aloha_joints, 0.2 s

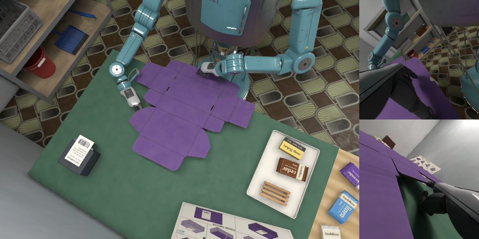R joints 36 16 -9 54 82 -55 -80, 597 -186 838, 28 37 -89, 54 70 46, 0, tips 26 83 87, 27 145 95, 5 40 64. L joints 21 25 -48 118 49 -75 -31, 301 25 856, 0 0 -100, -4 100 0, 72, tips 15 12 123, 16 -105 124, 6 -44 75. Torso joints 358. Base. Camera 803 211 1847, -24 -21 -95, -45 89 -8
[0.367, 0.442, -0.840, 2.057, 0.852, -1.311, -0.539, 0.75, 0.015, 0.012, 0.123, 0.016, -0.105, 0.124, 0.006, -0.044, 0.075, 0.621, 0.280, -0.157, 0.940, 1.431, -0.966, -1.396, 0.00, 0.026, 0.083, 0.087, 0.027, 0.145, 0.095, 0.005, 0.040, 0.064, 0.358, 0.000, 0.000, 0.000]

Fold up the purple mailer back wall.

[0.365, 0.489, -0.827, 2.143, 0.781, -1.302, -0.526, 0.75, 0.015, 0.012, 0.123, 0.016, -0.105, 0.123, 0.006, -0.044, 0.075, 0.618, 0.272, -0.156, 0.946, 1.432, -0.960, -1.398, 0.00, 0.026, 0.083, 0.087, 0.028, 0.150, 0.088, 0.005, 0.040, 0.064, 0.358, 0.000, 0.000, 0.000]
